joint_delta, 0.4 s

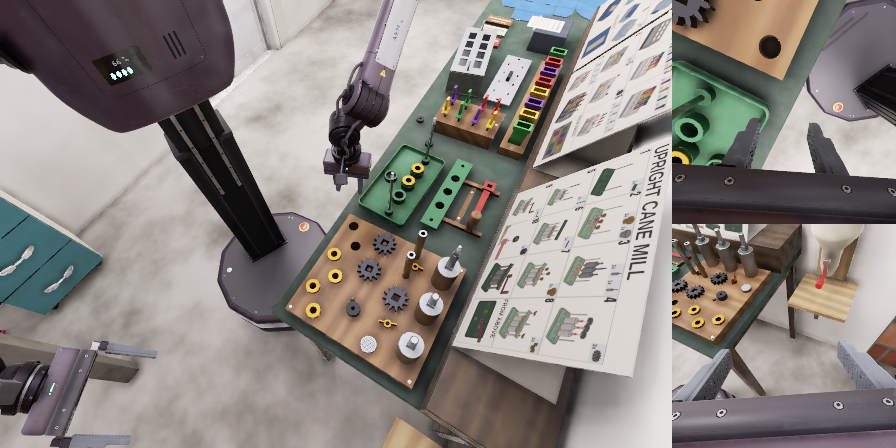R joints 54 86 -93 106 -9 23 55, 462 -283 214, 47 67 -57, 82 -57 0, 110. L joints 40 75 -95 123 -46 -37 79, 222 273 69, 0 0 -100, -70 -71 0, 49. Torso joints 831. Base. Camera 680 18 766, -47 20 -86, 53 84 -9

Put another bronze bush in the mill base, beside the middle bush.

R500501500501501500500500 L576316524428336503671500 B500500500
